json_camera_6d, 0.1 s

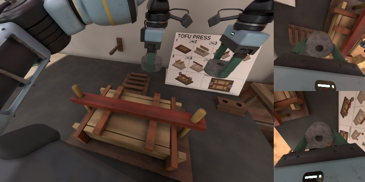R 297 -86 342, -1 70 71, 24 -69 68, 79. L 58 -110 365, 0 70 71, -25 69 -68, 79. Base. Head 22 46. Camera 418, 0 -69 -72
{"right": {"position": [0.297, -0.086, 0.342], "rotation": [-0.970, -0.182, 0.161, 0.242, -0.687, 0.685], "gripper": 0.079}, "left": {"position": [0.058, -0.110, 0.365], "rotation": [0.967, 0.181, -0.177, -0.254, 0.687, -0.681], "gripper": 0.079}, "base": [0.000, 0.000, 0.000], "head": [0.385, 0.803]}

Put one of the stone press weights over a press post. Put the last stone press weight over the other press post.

{"right": {"position": [0.282, -0.082, 0.330], "rotation": [-0.970, -0.182, 0.159, 0.241, -0.685, 0.687], "gripper": 0.069}, "left": {"position": [0.020, -0.114, 0.361], "rotation": [0.968, 0.181, -0.176, -0.252, 0.685, -0.684], "gripper": 0.069}, "base": [0.000, 0.000, 0.000], "head": [0.384, 0.804]}
